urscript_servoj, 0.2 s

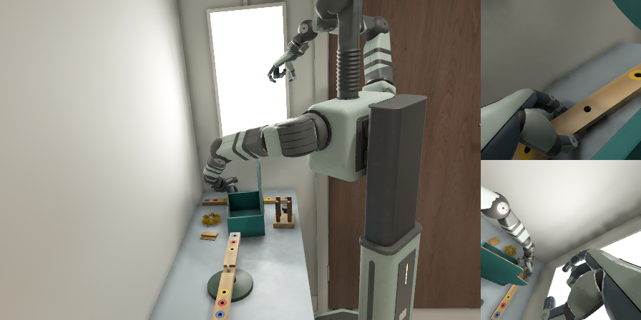R joints 161 30 81 112 65 -35 -23, 358 -38 532, 0 0 -100, 85 53 0, 29, tips 13 11 91, 14 68 92, 5 37 62, -8 34 55. L joints 78 14 45 47 -2 -34 -59, 575 54 15, -30 -28 -91, -69 72 1, 30, tips 12 -17 104, 20 -60 105, 5 -60 105, -9 -34 53. Torso joints 744. Base. Camera -557 916 720, 74 -58 -34, -64 -76 -8
servoj([2.8052, 0.5208, 1.4163, 1.9575, 1.1326, -0.6184, -0.3994]) # right
rq_move(163) # right
set_thumb([0.013, 0.011, 0.091]) # right
set_index([0.014, 0.068, 0.092]) # right
set_middle([0.005, 0.037, 0.062]) # right
set_ring([-0.008, 0.034, 0.055]) # right
servoj([1.3640, 0.2412, 0.7856, 0.8163, -0.0348, -0.5983, -1.0274]) # left
rq_move(160) # left
set_thumb([0.012, -0.017, 0.104]) # left
set_index([0.020, -0.060, 0.105]) # left
set_middle([0.005, -0.060, 0.105]) # left
set_ring([-0.009, -0.034, 0.053]) # left
set_torso([0.744])
set_base([0.000, 0.000, 0.0000])

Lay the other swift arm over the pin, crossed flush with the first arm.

servoj([2.8063, 0.5218, 1.4173, 1.9592, 1.1330, -0.6189, -0.3981]) # right
set_ring([-0.008, 0.034, 0.054]) # right
servoj([1.4523, 0.2713, 0.7809, 0.9272, -0.0083, -0.5633, -0.9992]) # left
rq_move(207) # left
set_thumb([0.014, -0.040, 0.098]) # left
set_index([0.019, -0.046, 0.102]) # left
set_middle([0.005, -0.050, 0.102]) # left
set_ring([-0.009, -0.034, 0.052]) # left
set_base([0.000, 0.000, -0.0001])
